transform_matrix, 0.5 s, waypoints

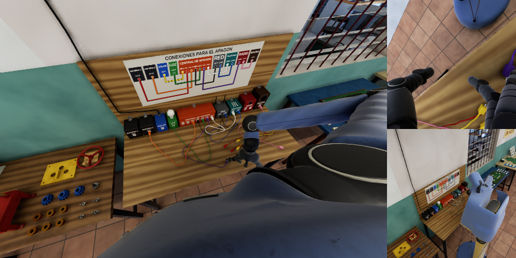R 281 -462 52, -20 -16 -97, 75 61 -25, 118, tips 0 -52 177, 15 127 155, -15 51 178. Base. Head -20 54. Camera 122 -34 880, 55 -20 -81, -34 -94 0
matrix: -0.628 0.752 -0.198 0.281 0.778 0.609 -0.156 -0.462 0.003 -0.253 -0.968 0.052; gripper: 0.118; thumb: 0.000 -0.052 0.177; index: 0.015 0.127 0.155; middle: -0.015 0.051 0.178
base: 0.000 0.000 0.000
head: -0.349 0.944

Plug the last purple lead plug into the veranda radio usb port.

matrix: -0.630 0.751 -0.200 0.282 0.777 0.609 -0.159 -0.460 0.002 -0.256 -0.967 0.045; thumb: 0.000 -0.053 0.177; index: 0.015 0.128 0.154
